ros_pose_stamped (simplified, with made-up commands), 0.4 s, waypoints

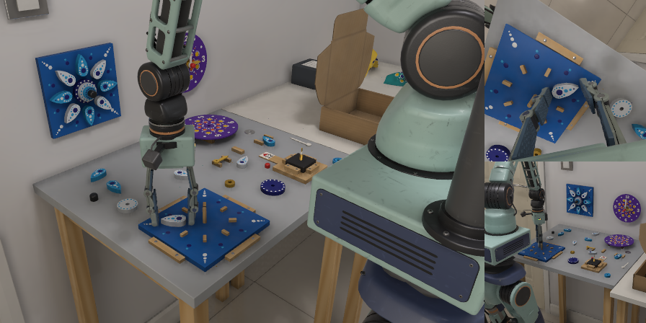R 434 135 36, 0 0 -100, 66 75 0, 59. Camera -173 578 562, 60 -64 -48, -72 -70 2
pose: {position: {x: 0.4344, y: 0.1345, z: 0.0362}, orientation: {x: 0.355, y: 0.935, z: -0.001, w: 0.001}}
gripper: {position: 0.0585}

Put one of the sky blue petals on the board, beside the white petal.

pose: {position: {x: 0.4344, y: 0.1345, z: 0.0407}, orientation: {x: 0.355, y: 0.935, z: -0.001, w: 0.001}}
gripper: {position: 0.0557}
